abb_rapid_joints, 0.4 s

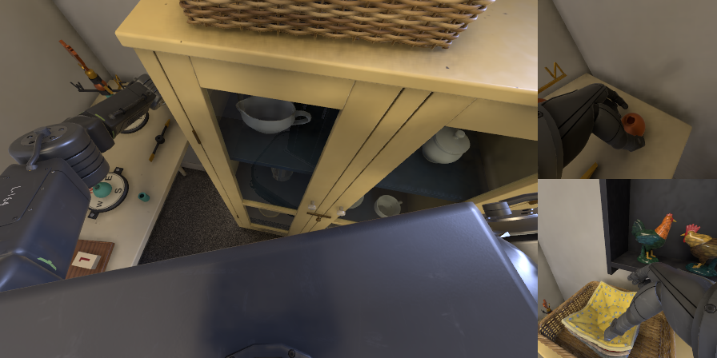R joints 12 131 38 106 -52 59 -108, 395 -189 674, 31 59 -74, 94 -30 16, 81, tips 13 -10 103, 18 89 104, 3 90 105, -11 90 102, -24 88 86. L joints 67 19 -91 39 44 -32 96, 741 200 38, 29 -37 -88, -78 -62 0, 37, tips 12 -6 104, 12 -73 105, 5 -37 62, -8 -34 55, -18 -33 50. Torso joints 723. Base. Camera 112 -12 610, 41 -8 -91, -19 -98 0
T_ROB_R: MoveAbsJ [12.5,130.7,38.5,106.4,-51.7,58.9,-108.1], vmax, fine, tool0;
T_ROB_R: g_MoveTo 80.6;
T_ROB_R: Set_thumb [12.6,-10.4,103.3];
T_ROB_R: Set_index [17.7,89.0,104.3];
T_ROB_R: Set_middle [3.3,89.6,105.3];
T_ROB_R: Set_ring [-10.5,89.9,102.2];
T_ROB_R: Set_little [-23.7,87.9,85.8];
T_ROB_L: MoveAbsJ [66.8,19.2,-91.3,38.6,44.2,-31.8,96.2], vmax, fine, tool0;
T_ROB_L: g_MoveTo 36.7;
T_ROB_L: Set_thumb [12.3,-5.8,104.3];
T_ROB_L: Set_index [12.2,-73.3,105.3];
T_ROB_L: Set_middle [5.2,-36.8,62.1];
T_ROB_L: Set_ring [-8.4,-33.8,55.3];
T_ROB_L: Set_little [-18.0,-32.5,49.9];
Set_torso [722.9];
Set_base [0.0,0.0,0.0];

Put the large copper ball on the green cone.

T_ROB_L: MoveAbsJ [65.2,16.1,-90.8,32.4,45.3,-28.8,93.8], vmax, fine, tool0;
T_ROB_L: g_MoveTo 28.2;
T_ROB_L: Set_thumb [12.3,-11.7,104.3];
T_ROB_L: Set_index [12.2,-68.3,105.3];
T_ROB_L: Set_middle [5.2,-36.9,61.8];
T_ROB_L: Set_ring [-8.4,-33.8,55.5];
T_ROB_L: Set_little [-17.2,-32.6,49.9];
